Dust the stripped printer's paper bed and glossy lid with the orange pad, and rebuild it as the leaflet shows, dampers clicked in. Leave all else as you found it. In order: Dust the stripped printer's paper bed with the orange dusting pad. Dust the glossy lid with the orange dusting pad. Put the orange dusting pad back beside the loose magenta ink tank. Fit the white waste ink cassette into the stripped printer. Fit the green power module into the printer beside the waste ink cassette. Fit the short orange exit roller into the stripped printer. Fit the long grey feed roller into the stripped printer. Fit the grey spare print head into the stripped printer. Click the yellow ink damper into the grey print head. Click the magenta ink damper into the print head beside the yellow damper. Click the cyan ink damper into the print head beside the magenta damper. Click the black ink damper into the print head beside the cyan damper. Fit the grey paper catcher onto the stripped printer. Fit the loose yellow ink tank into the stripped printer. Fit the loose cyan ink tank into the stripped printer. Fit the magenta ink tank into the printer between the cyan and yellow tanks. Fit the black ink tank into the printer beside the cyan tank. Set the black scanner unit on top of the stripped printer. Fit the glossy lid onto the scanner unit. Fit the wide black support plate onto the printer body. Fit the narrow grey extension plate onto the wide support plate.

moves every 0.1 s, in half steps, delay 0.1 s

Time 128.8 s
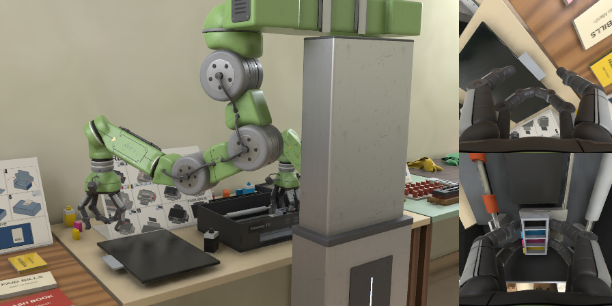C509 R550627678500600499443501582044t518470646i518530646m482530646r482470647e576581608 L415605573500600500401500511066t518541646i518459646m482495639r482505639e482562540

Rt500493500
hold
R502500500
hold
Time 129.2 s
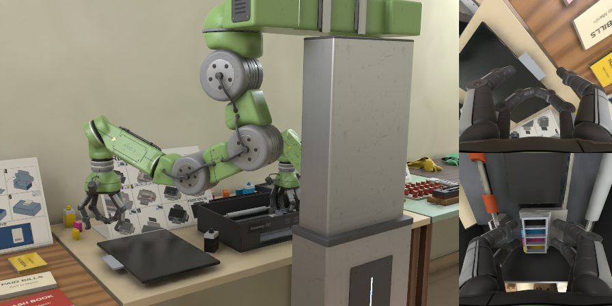C509 R550627678500600499443501582058t518463646i518537646m482536646r482463647e576581608 L415605573500600500401500511066t518541646i518459646m482495639r482505639e482562540

hold
hold
R500488498
R500474498
R502458498
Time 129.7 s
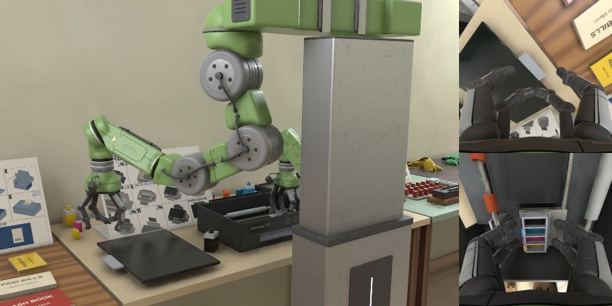C509 R550625678500600499443501582059t518463646i518537646m482536646r482463647e576581608 L415605573500600500401500511066t518541646i518459646m482495639r482505639e482562540

R502452498
R502460500
R506470503
R517468512
